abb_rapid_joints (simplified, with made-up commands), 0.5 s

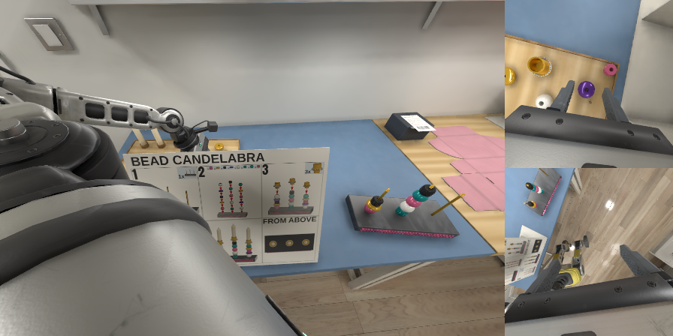R joints -9 137 39 86 -42 110 -154, 346 -312 523, 0 0 -100, 0 -100 0, 110. L joints 81 106 -112 113 -80 42 -48, 299 429 65, 30 -30 -91, -70 -72 0, 52. Torso joints 462. Base. Head 44 48. Camera 97 55 514, 48 47 -74, 70 -72 0
T_ROB_R: MoveAbsJ [-9.0,137.3,38.5,85.7,-41.6,110.3,-154.3], v10, fine, tool0;
T_ROB_R: g_MoveTo 110.0;
T_ROB_L: MoveAbsJ [80.9,105.6,-112.2,113.1,-79.7,41.6,-47.9], v10, fine, tool0;
T_ROB_L: g_MoveTo 52.3;
Set_torso [462.2];
Set_base [0.0,0.0,0.0];
Set_head [44.0,47.7];

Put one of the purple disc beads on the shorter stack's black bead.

T_ROB_L: MoveAbsJ [78.1,100.3,-117.7,108.6,-77.9,33.1,-50.6], v100, fine, tool0;
